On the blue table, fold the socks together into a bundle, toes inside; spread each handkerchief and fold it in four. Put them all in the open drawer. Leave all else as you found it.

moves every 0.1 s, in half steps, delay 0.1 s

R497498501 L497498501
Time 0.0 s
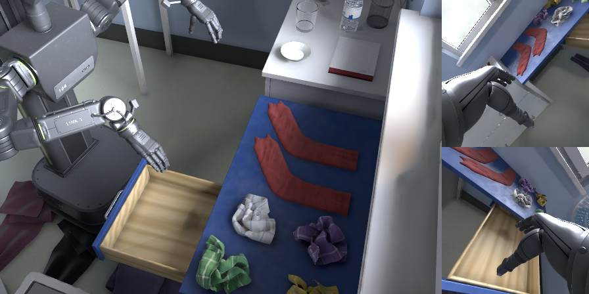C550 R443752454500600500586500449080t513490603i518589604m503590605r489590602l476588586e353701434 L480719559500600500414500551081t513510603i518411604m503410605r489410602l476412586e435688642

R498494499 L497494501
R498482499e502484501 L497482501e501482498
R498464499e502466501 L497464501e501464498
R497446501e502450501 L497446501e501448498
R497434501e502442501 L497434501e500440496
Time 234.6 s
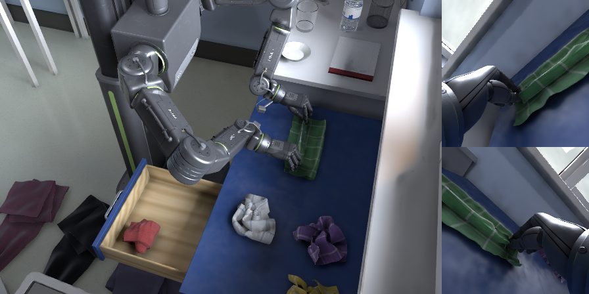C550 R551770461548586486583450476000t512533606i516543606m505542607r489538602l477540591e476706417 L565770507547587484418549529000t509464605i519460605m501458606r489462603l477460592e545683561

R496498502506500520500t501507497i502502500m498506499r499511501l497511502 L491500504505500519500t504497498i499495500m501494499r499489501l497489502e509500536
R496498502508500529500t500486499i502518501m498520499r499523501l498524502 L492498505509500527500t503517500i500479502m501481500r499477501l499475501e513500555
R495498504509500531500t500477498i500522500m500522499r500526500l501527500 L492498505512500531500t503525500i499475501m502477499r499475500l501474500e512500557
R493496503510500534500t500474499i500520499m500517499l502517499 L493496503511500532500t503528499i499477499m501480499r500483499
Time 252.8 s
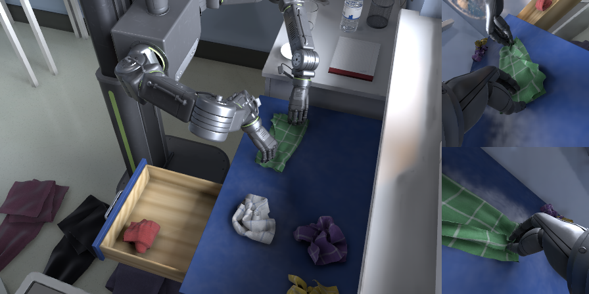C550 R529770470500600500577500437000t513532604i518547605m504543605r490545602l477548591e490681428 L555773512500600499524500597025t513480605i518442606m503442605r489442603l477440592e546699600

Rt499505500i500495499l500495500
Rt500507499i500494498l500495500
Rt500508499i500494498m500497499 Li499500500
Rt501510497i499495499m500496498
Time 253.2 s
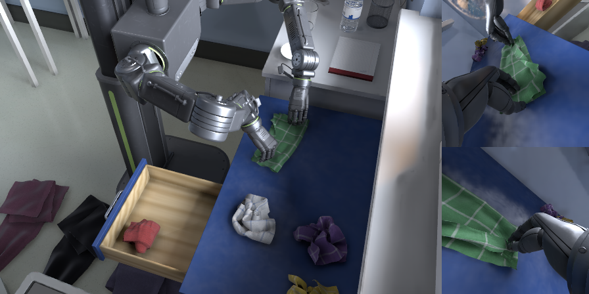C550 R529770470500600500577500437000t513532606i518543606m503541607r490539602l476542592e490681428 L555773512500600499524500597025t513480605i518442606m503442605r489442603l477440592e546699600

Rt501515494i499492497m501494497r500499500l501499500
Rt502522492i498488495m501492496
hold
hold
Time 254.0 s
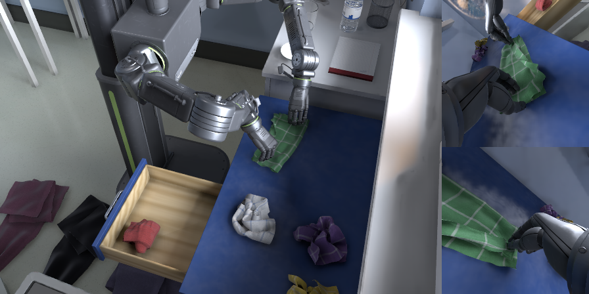C550 R529769470500600500578500438000t512536605i516543606m503541607r490538602l477540592e489680427 L555773512500600500524500597024t513480605i518443605m503442605r489442603l477440592e546699600

R490458487501474498500m501493496 Li500500501m500500501
R491458485501472498500
R496458483500468500500
R500460481500468500500e438488464
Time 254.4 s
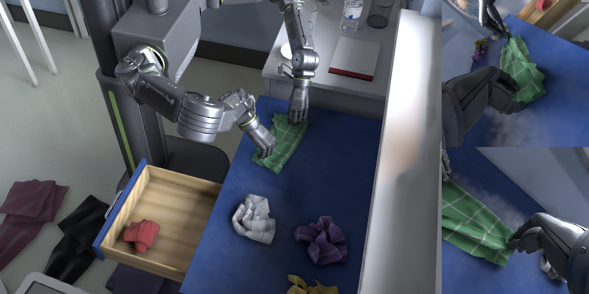C550 R528763468500600500586500449000t512536605i516543606m503541607r490538602l477540592e482676423 L555773512500600500524500597025t513480605i518442605m503442605r489442603l477440592e546699600

R503466483500472500500e444500465
R503474488500478500500e456508473
R502484492500486500500e473508483 Li500499500
hold
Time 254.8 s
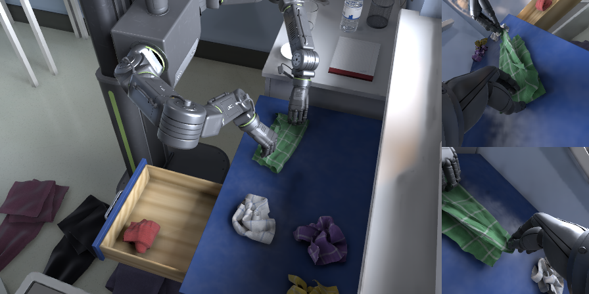C550 R528757465500600500593500464000t512536605i516543606m503541607r490538602l477540592e472674417 L555773512500600500524500597025t513480605i518442605m503442605r489442603l477440592e546699600

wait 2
Lm500499500
hold
R497500501499498497500
R494500501497494493500e492514490
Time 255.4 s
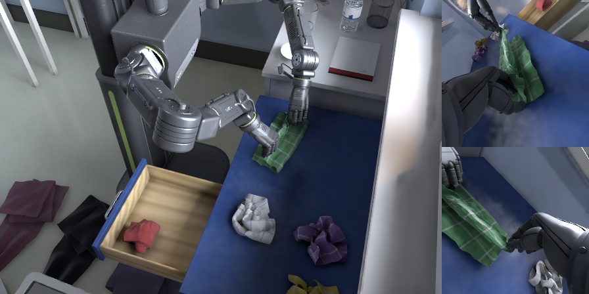C550 R528756464500600500594500467000t512536605i516543606m503541607r490538602l477540592e470675416 L555773512500600500524500597025t513480605i518442605m503442605r489442603l477440592e546699600

R491500504496488488500e481530481 Li499501500
R487502506495484481500e472546476
R482506506495480478500e463556472
R482508506494478475500e457564471
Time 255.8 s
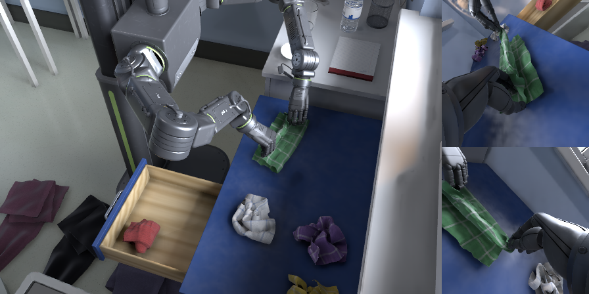C550 R527757465507600498596493473000t512536605i516543606m503541607r490538602l477540592e468679414 L555773512500600499524500597025t513480605i517442605m503442605r489442603l477440592e546699600

R481510507495478474500e453566473
R481510507495478474500e449566476
R480512506495478474500e444564477 Li501500500
R482514506498478473500e441562482 Le500502500
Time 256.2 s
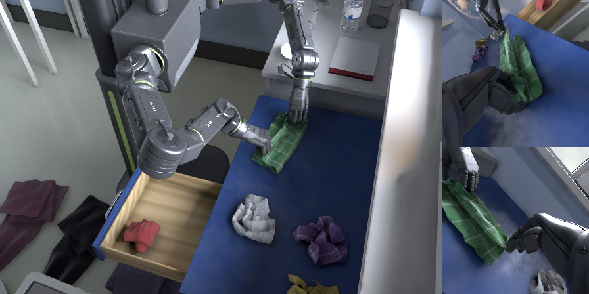C550 R525758466522598497596478485000t512536605i516543606m503541607r490538602l477540592e461689409 L555773512500600500524500597025t513480605i517442605m503442605r489442603l477440592e546699600

R482516506498478473500e438558486
R482516506498478473500t502519493e436556489
R480516506500478474500e434550492
R477520507501478472500e436542493
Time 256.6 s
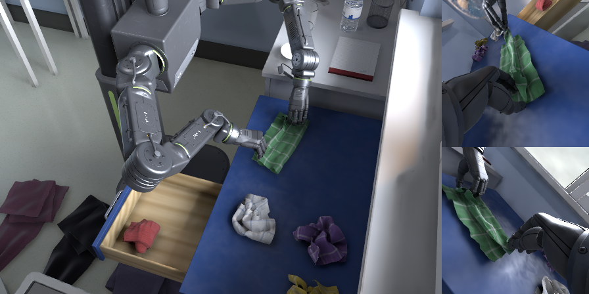C550 R523761467536593499593464498000t512536605i516543606m503541607r490538602l477540592e451699407 L555773512500600500524500597025t513480605i518442605m503442605r489442603l477440592e546699600

R479522508501480475500e450534497
R480528509501484479500
R483532508501488487500
R488534509
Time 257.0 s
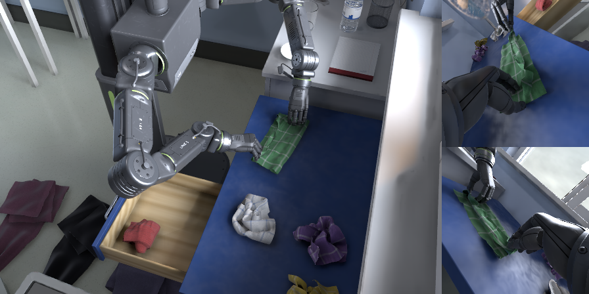C550 R520764468548588504587452507000t512536606i516543606m503541607r490538602l477540592e442705406 L555773512500600500524500597025t513480605i518442605m503442605r489442603l477440592e546699600

R490532508
R493526507
R495516504
R496508502
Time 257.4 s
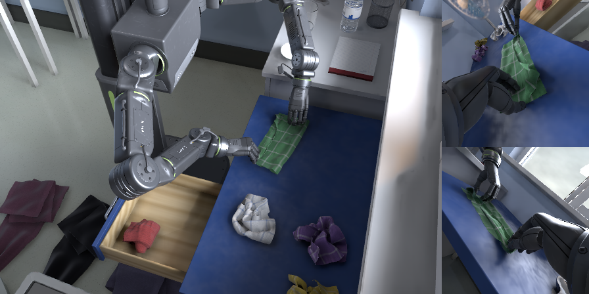C550 R519769469550587505586450509000t512536606i516543606m503541607r490538602l477540592e442709407 L555773512500600500524500597025t513480605i518442605m503442605r489442603l477440592e546699600

hold
hold
hold
R499500502498502511500r500501500 Li499500499
R497502501497504524500t502511496i501496498m501500498r499506501l498505501
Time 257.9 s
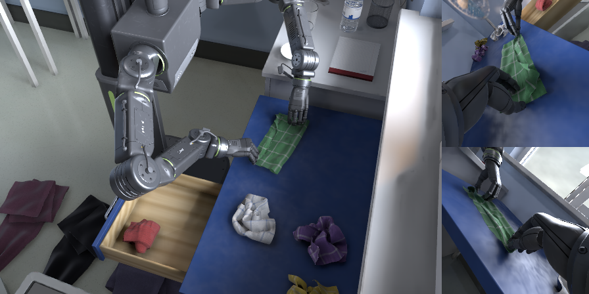C550 R518770469550587505586450509000t512536606i516543606m503541607r490538602l477540592e442709407 L555773512500600500524500597025t513480605i518442605m503442605r489442603l477440592e546699600

R496502502498506534500t501494499i501508500m500512499r499514501l498515501
R494500501498506538500t501483499i501516500m501518499r500520500l499521501 Li500500501
R493500503498506538500t500480499i500518499r500515499l501516500
R493500503496506540500i500513499m500512499r501508499e543468503
